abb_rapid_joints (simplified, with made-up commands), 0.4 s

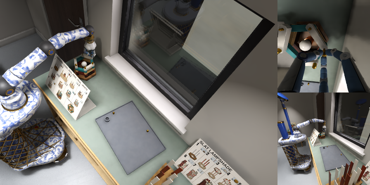R joints -5 64 -5 36 5 80 30, 704 35 169, 0 0 -100, 87 -48 0, 10, tips 0 -11 146, 11 7 146, -13 7 146. Torso joints 586. Base. Camera 59 -934 1423, 46 30 -83, 71 -69 15
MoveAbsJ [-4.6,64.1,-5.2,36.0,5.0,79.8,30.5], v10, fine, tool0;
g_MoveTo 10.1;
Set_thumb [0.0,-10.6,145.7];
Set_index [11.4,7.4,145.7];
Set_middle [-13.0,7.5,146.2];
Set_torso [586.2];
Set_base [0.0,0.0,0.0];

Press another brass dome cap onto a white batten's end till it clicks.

MoveAbsJ [-5.0,64.1,-5.2,37.2,5.0,78.6,30.7], v30, fine, tool0;
g_MoveTo 0.0;
Set_thumb [0.0,-6.5,143.8];
Set_index [3.9,3.8,142.3];
Set_middle [-3.7,3.1,141.9];
Set_base [0.0,0.1,0.0];
